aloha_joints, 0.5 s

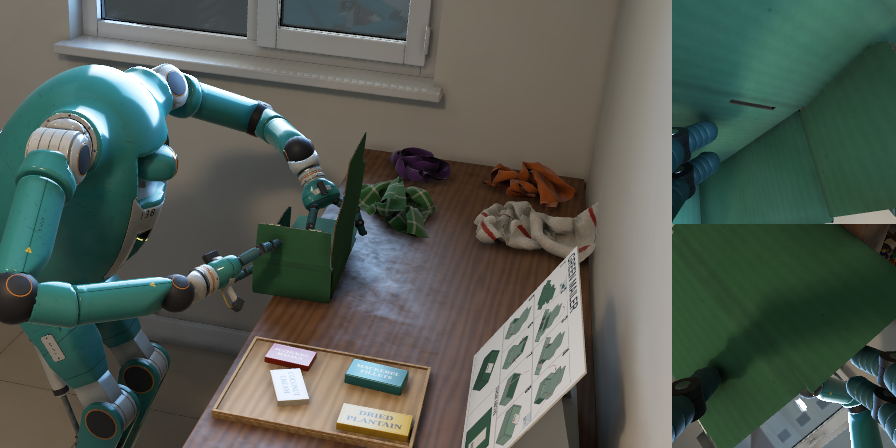R joints 22 66 -28 122 -12 18 -72, 426 -114 911, 44 90 1, -62 31 -72, 86, tips 0 -52 145, 12 52 146, -12 50 146. L joints 52 63 -38 120 -133 51 99, 543 137 858, 59 -46 -66, 75 61 24, 88, tips 0 53 145, 12 -52 147, -12 -52 147. Torso joints 426. Base. Camera 914 -1797 1787, -18 89 -41, 97 23 7
[0.910, 1.104, -0.671, 2.101, -2.315, 0.884, 1.723, 0.70, 0.000, 0.053, 0.145, 0.012, -0.052, 0.147, -0.012, -0.052, 0.147, 0.378, 1.151, -0.488, 2.137, -0.203, 0.314, -1.250, 0.68, 0.000, -0.052, 0.145, 0.012, 0.052, 0.146, -0.012, 0.050, 0.146, 0.426, 0.000, 0.000, 0.000]

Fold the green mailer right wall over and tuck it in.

[0.901, 1.086, -0.688, 2.093, -2.358, 0.896, 1.727, 0.77, 0.000, 0.053, 0.146, 0.012, -0.072, 0.143, -0.012, -0.052, 0.147, 0.896, 1.422, -0.929, 2.167, -0.345, 0.266, -1.005, 0.65, 0.000, -0.050, 0.146, 0.012, 0.048, 0.147, -0.012, 0.050, 0.146, 0.425, 0.000, 0.000, 0.000]
